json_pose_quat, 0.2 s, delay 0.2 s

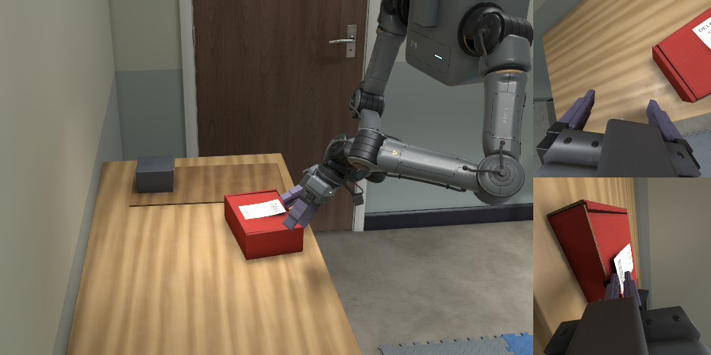R 471 -3 97, 93 0 -38, 38 0 93, 10. L 523 226 158, 58 0 -82, -58 -70 -41, 93. Base. Camera 1010 1579 948, -26 -87 -42, -96 29 1
{"right": {"position": [0.471, -0.003, 0.097], "rotation": [0.395, 0.586, 0.587, 0.395], "gripper": 0.010}, "left": {"position": [0.523, 0.226, 0.158], "rotation": [0.118, -0.880, 0.366, -0.279], "gripper": 0.093}, "base": [0.000, 0.000, 0.000]}

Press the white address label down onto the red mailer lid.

{"right": {"position": [0.523, -0.004, 0.119], "rotation": [0.357, 0.611, 0.610, 0.358], "gripper": 0.003}}
